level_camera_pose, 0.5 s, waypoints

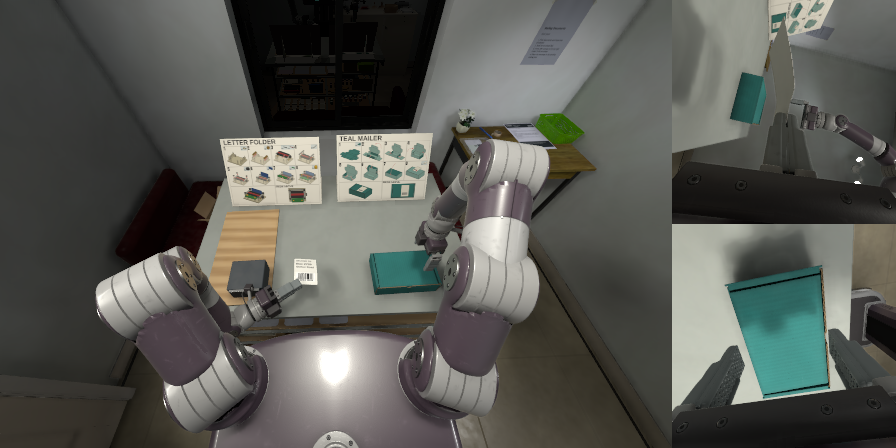R 293 703 409, 2 100 -2, 7 -2 -100, 94. L -124 731 313, 81 4 58, 1 -100 6, 0. Base. Camera 865, 0 80 61, 100 0 0
R573676352502600498507498400094 L469683328581504558501400506000 B500500500

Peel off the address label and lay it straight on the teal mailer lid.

L499683332581502558501400501000 B500500501
